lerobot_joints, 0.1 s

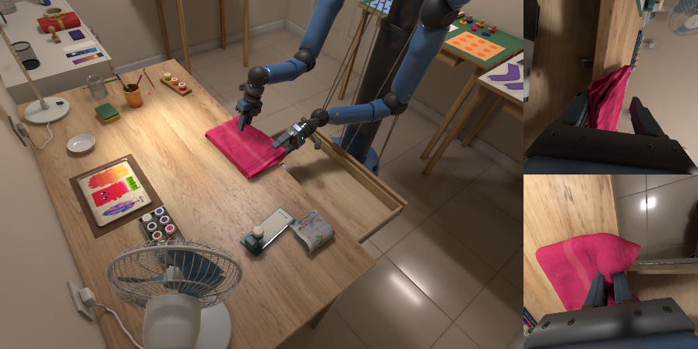R joints -13 23 85 -3 -92 -78, 620 -104 780, 29 1 -96, -96 -1 -29, 17. L joints -25 -5 94 -54 -31 -32, 585 83 776, 95 1 -31, 31 0 95, 70. Torso joints 586. Base. Camera 1182 718 1656, -41 -50 -76, -81 59 5
{"right_j1.pos": -13.0, "right_j2.pos": 22.8, "right_j3.pos": 85.3, "right_j4.pos": -3.5, "right_j5.pos": -91.6, "right_j6.pos": -78.2, "right_grip.pos": 18, "left_j1.pos": -24.8, "left_j2.pos": -4.9, "left_j3.pos": 94.4, "left_j4.pos": -53.5, "left_j5.pos": -30.7, "left_j6.pos": -32.3, "left_grip.pos": 75, "t1.pos": 586.2, "forward.pos": 0.0, "left.pos": 0.0, "turn_left.pos": 0.0}

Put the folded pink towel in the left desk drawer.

{"right_j1.pos": -13.0, "right_j2.pos": 22.8, "right_j3.pos": 85.4, "right_j4.pos": -3.5, "right_j5.pos": -91.6, "right_j6.pos": -78.2, "right_grip.pos": 13, "left_j1.pos": -25.0, "left_j2.pos": -5.1, "left_j3.pos": 94.5, "left_j4.pos": -53.7, "left_j5.pos": -30.8, "left_j6.pos": -32.1, "left_grip.pos": 71, "t1.pos": 586.3, "forward.pos": -0.2, "left.pos": -0.2, "turn_left.pos": 0.0}
